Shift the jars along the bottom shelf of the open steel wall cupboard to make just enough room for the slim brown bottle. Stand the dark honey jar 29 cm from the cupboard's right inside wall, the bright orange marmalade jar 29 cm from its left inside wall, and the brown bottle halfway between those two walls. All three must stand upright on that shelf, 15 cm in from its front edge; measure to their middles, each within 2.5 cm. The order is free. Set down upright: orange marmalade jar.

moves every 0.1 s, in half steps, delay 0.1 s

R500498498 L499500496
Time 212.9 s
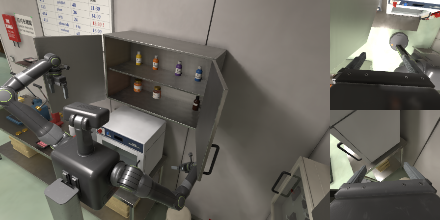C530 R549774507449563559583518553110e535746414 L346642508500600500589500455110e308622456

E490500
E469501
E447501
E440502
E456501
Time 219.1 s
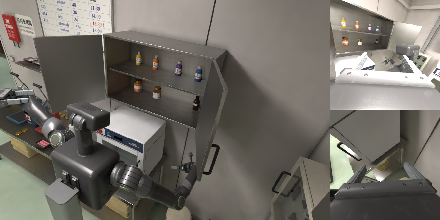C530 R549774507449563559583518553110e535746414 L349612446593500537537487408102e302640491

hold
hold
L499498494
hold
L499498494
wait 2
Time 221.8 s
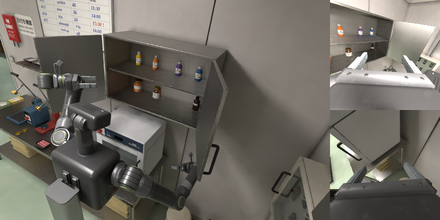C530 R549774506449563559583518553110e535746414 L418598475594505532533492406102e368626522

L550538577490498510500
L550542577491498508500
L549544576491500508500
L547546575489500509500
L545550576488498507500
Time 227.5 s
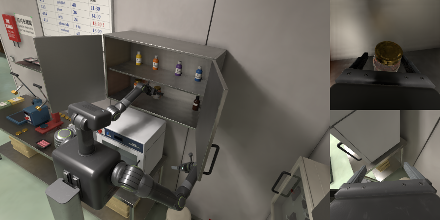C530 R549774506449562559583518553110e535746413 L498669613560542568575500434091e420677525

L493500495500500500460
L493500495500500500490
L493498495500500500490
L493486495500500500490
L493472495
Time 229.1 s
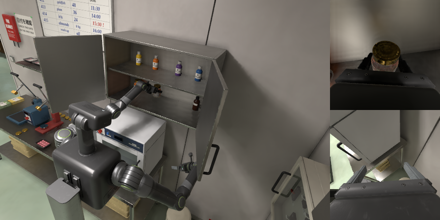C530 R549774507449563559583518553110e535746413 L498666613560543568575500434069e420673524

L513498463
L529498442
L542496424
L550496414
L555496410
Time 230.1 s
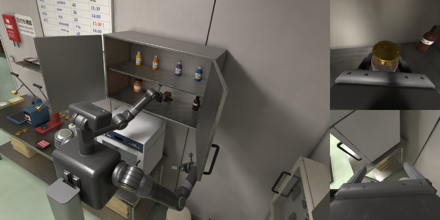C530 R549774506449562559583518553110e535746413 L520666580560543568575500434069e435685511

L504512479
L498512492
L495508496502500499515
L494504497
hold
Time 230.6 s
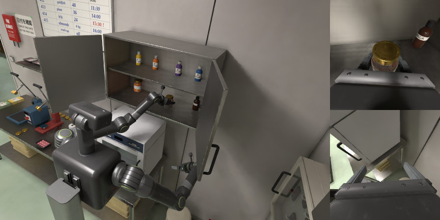C530 R549774507449563559583518553110e535746413 L524669575560542568575500434069e438689508

hold
hold
hold
hold
hold
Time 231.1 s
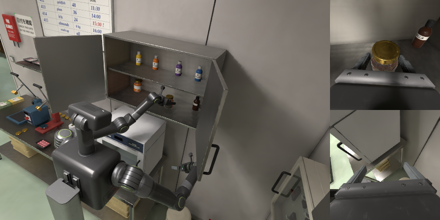C530 R549774506449562559583518553110e535746413 L524669575560542568575500434084e438689508

hold
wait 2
L495500496
hold
L494500497
L494498497
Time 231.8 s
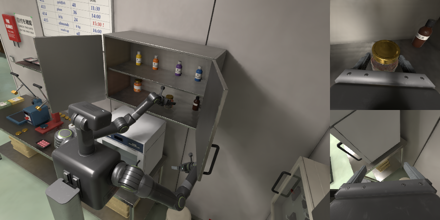C530 R549774506449562559583518553110e535746413 L523670575560542568575500434084e438689508

hold
hold
L484498484
L469498469
L454498455
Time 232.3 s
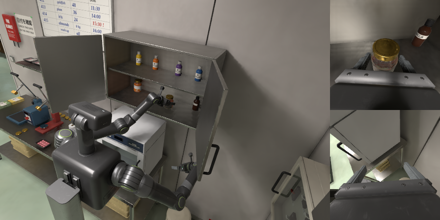C530 R549774507449562559583518553110e535746413 L522670573560542568575500434084e438691508

L441498448
L429498460500498500500
L421498478498494501520
L411496504498492501500
L403496527500492500500
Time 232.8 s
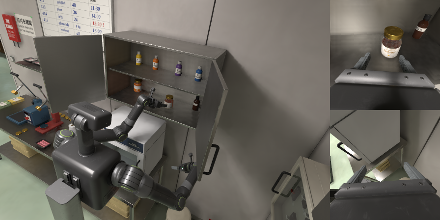C530 R549774506449562559583518553110e535746413 L504669563559542569576500435084e436706506

L399496545500492500500
L402494558500490500500
L406492565500488500500
L412492568500488500500
L416494570500490500500
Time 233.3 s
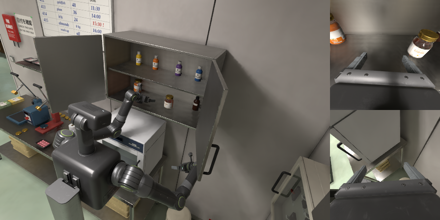C530 R549774507449563559583518553110e535746414 L479668579552542574582500443104e422710519

L418494574500490500500
L420492577500490500500
L421492576500490500500
L424492577500490500500
L429494574500492500500
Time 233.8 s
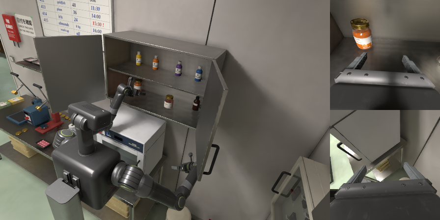C530 R549774507449563559583518553110e535746413 L457667600545542579587500451104e404705531

L440494564500494500500
L450494553502496499500
L464496538502496499500
L474498524
L487496510
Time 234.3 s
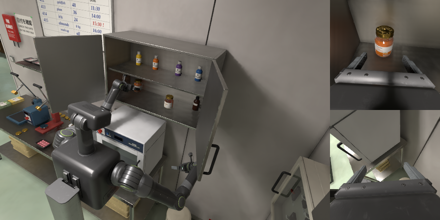C530 R549774507449563559583518553110e535746413 L444666616541542581589500455104e392700536

hold
hold
hold
L496500497
hold
L497500499
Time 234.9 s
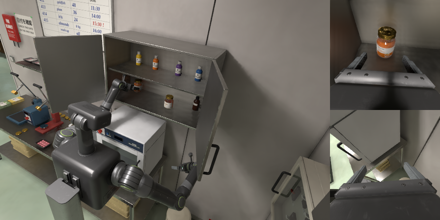C530 R549774506449563559583518553110e535746413 L444666617541542581589500455104e391699537

hold
hold
hold
L502500508
L508504523
L515506540
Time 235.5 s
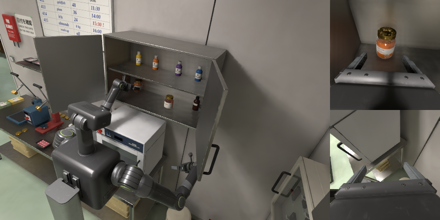C530 R549774506449563559583518553110e535746413 L445666619541542581589500455104e392699537

L520508548
L520506548
L518506545
L515504535
L510504526
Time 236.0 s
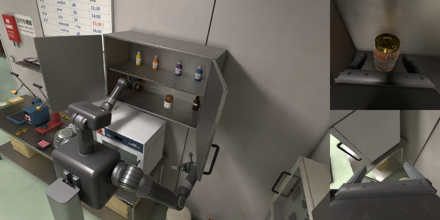C530 R549774507449563559583518553110e535746413 L451668633541543581589500455104e397689537

L506502519
L502502512
L497500504
hold
L495498496
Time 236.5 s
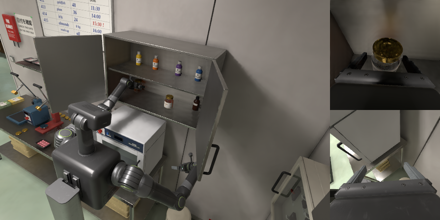C530 R549774506449563559583518553110e535746413 L454669637541542581589500455104e400681536

L495498496500500500460
L495498496500500500460
L494498494500500500460
hold
hold
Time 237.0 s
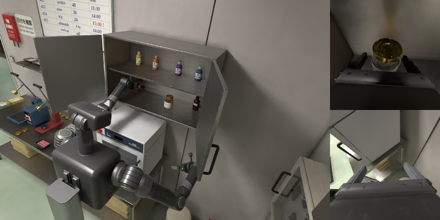C530 R549774506449563559583518553110e535746413 L454669637541542581589500455103e400681536

L494500497500500500460
L494500497500500500460
L495500496500500500460
L495498496500500500490
L495486496500500500490
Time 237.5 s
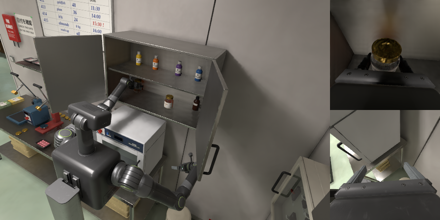C530 R549774506449562559583518553110e535746413 L454669637541542581589500455071e400681536

L494472494500500500490
L493472492
L494482490
hold
hold
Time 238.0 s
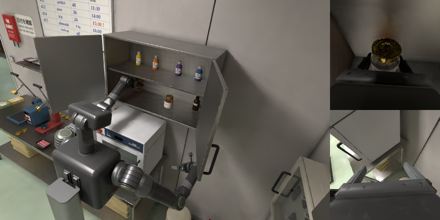C530 R549774507449563559583518553110e535746413 L454666638540543581589500455071e400677535

hold
hold
hold
hold
L493494488
hold
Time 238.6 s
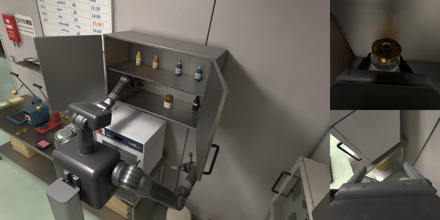C530 R549774507449563559583518553110e535746413 L454666638540543581589500455071e400677535

hold
hold
L503496480
L513496465
L524496450
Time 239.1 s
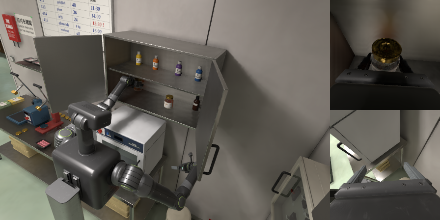C530 R549774507449563559583518553110e535746413 L455665635541543581589500455071e400679535

L535496436
L545496424
L550496417
L550496417
L548496418
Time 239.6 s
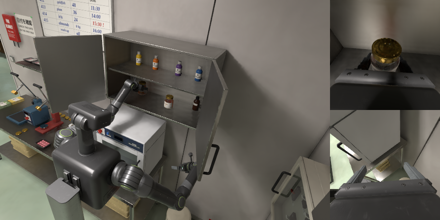C530 R549774507449563559583518553110e535746413 L466665617540543581589500455071e407691532

L545496424
L538498433
L530500444
L524502457
L514508472
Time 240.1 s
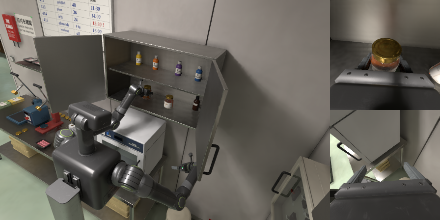C530 R549774506449562559583518553110e535746413 L478666599540543581589501455071e417698525

L503512485
L498512492
L495510496501500497515
hold
L495500496500500500500
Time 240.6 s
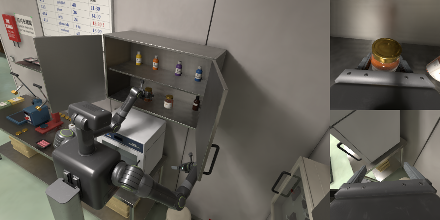C530 R549774507449563559583518553110e535746413 L480669596541542581589500455071e420702523

L496500497
hold
hold
hold
hold
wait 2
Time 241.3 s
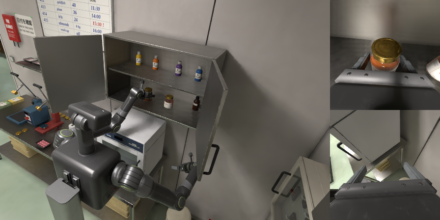C530 R549774507449563559583518553110e535746413 L480669596541542581589500455086e420702523

hold
L496498500
L495498503
hold
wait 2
R489492497502496495472 L487498482
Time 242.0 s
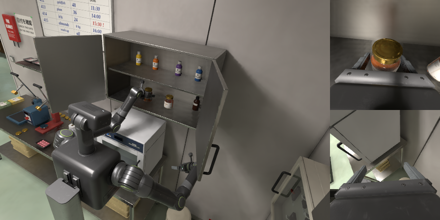C530 R549774506449563559583518553110e535746413 L480669597541542581589500455086e420702523

R480484497505490488500 L478498462
R470474496507486484500 L468498442
R462466494509482479500 L458498430
R458458494511480475500 L447500431
R456456495513478474500 L435500445500500500524
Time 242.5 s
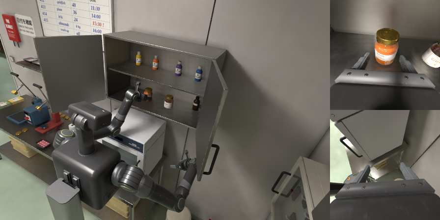C530 R543768506451566557577503563083e534747412 L473669584541542581589500455086e420709521

R457454497515478473500 L416500465
R458450498514478472500 L398500482498500501500
R461448499514478472500 L389500494
R462446498515480473500 L391500502
R464446497517482472500 L404500506
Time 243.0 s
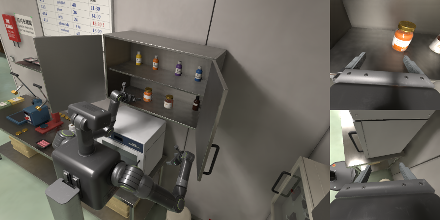C530 R532755505458571557560475576082e534747411 L448669577541542581589500455110e406715526

R469444497516482471500 L421498506
R472442495517482472500 L443498505
R474442499517482472500 L463498503
R477442499516482471500 L482498501
R479440500517482470500
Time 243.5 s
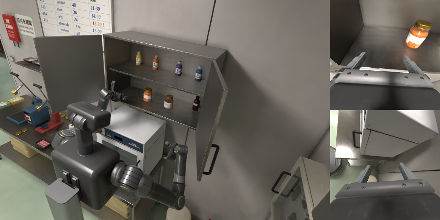C530 R524739505468572561535449578082e535745414 L431669579541542581589500455110e385714534

R482438501518484471500
R482436501517486472500
R483432503517486470500
R486430503517486470500
R490430506517488470500
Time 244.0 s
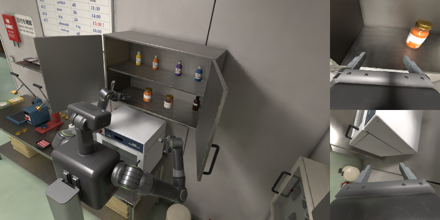C530 R520721506480569569506430571082e538740421 L432669579541542581589500455110e384714534

R490428506517488470500
R492424507517488470500
R496422509519490469500
R499418510518490467500
R500416509516492468500
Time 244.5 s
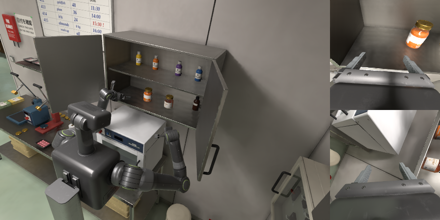C530 R518700509491561579476422557082e541730431 L432669579541542581589500455110e384714534

R501412511516494468500
R505412513515494466500
R511412515514494464500
R513414515513496465500
R520420519510500465500
